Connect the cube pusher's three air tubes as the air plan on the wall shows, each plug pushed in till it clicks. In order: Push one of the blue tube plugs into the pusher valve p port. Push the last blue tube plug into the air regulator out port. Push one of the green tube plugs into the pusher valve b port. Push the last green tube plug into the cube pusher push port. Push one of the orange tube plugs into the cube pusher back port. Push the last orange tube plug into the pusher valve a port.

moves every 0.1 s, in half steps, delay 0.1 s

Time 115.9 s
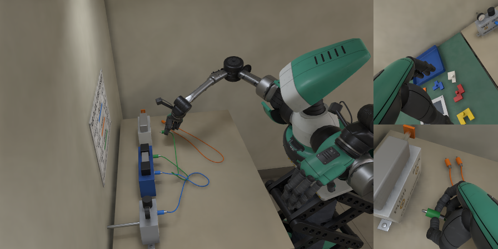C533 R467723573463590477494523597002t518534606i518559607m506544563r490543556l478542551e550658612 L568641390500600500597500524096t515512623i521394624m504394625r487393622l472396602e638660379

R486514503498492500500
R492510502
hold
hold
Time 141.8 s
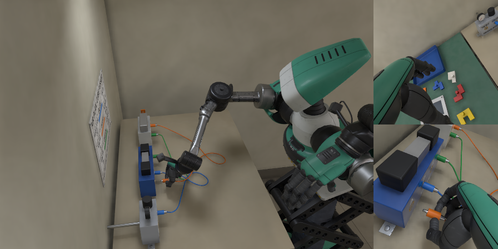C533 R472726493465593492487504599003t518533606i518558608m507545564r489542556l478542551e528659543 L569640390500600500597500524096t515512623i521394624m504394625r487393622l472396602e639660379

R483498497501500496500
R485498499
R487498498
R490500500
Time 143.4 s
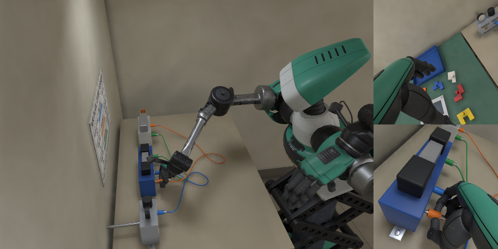C533 R467726492468594493488503599002t517534606i519558608m507545564r490543557l478542551e528661540 L569640390500600500597500524096t515512623i521394624m504394625r487393622l472396602e639660379

R489500498
R485498499
R483498497
R481500498
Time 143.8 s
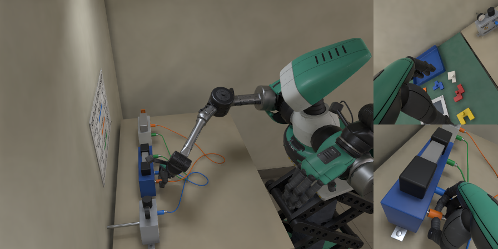C533 R466726492468594493488503599001t516535605i518558608m507545563r490543556l478542551e528662539 L569640390500600500597500524096t515512623i521394624m504394625r487393622l472396602e639660379

hold
hold
R487500498
hold
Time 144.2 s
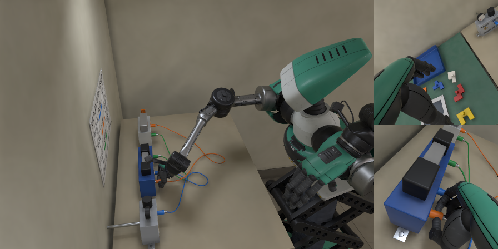C533 R465726492468594493488503599001t515535605i518558608m507545563r490543556l478542551e529662538 L569640390500600500597500524096t515512623i521394624m504394625r487393622l472396602e639660379

Rt505519489i504480487
R489500498t505520488i505479486
R487500496i505479485
hold
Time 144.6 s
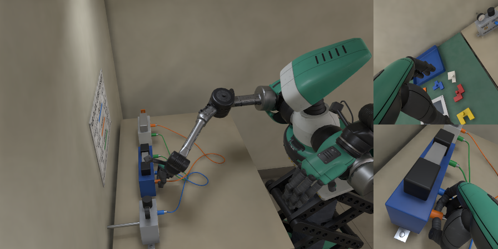C533 R465726492468594493488503599001t515535605i518558608m507545563r490543556l478542551e529662538 L569640390500600500597500524096t515512623i521394624m504394625r487393622l472396602e639660379

R485500497
hold
hold
hold
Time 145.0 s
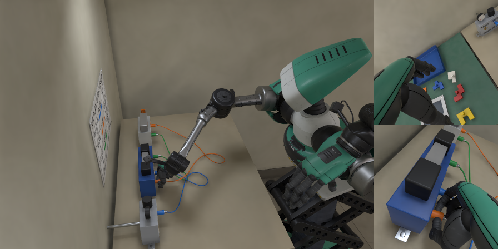C533 R464726492468594493488503599001t514536605i518558608m507545563r490543556l478542551e529662537 L569640390500600500597500524096t515512623i521394624m504394625r487393622l472396602e639660379

R494500499
R500500500
R504500499
R506500501
hold
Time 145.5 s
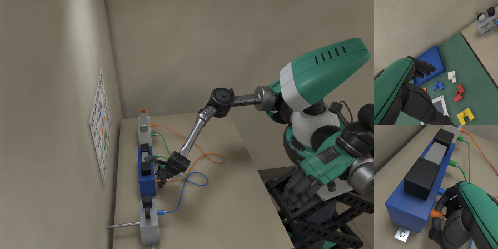C533 R465726492467594493488503599001t516536605i518558608m507545563r490543556l478542551e528662538 L568640390500600500597500524096t515512623i521394624m504394625r487393622l472396602e639660379

R504500499500500498500t504519489i505480487
hold
Rt504521487i505479485
hold
